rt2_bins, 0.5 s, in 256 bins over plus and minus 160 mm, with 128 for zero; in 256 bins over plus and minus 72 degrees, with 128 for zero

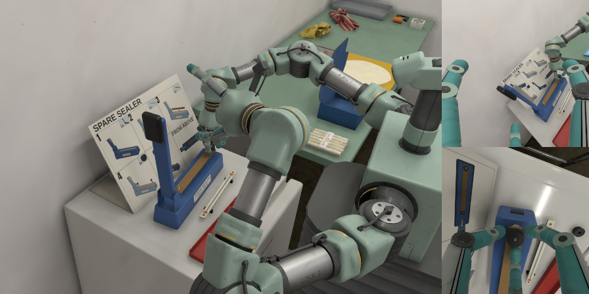R 604 -163 101, 0 0 -100, -95 31 0, 34, tips 0 -25 146, 21 12 147, -22 13 147. L 429 206 519, 78 -57 -26, -59 -81 3, 142, tips 0 82 147, 71 -41 147, -71 -41 147. Base. Camera 102 903 968, 32 -74 -59, -90 -44 6

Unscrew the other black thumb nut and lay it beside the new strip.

0 129 128 128 128 128 29 193 128 128 128 128 128 128 128 128 128 128 128 128 128 128 128 0 128 128 128 128 128 128 128 128 128 128 128 128
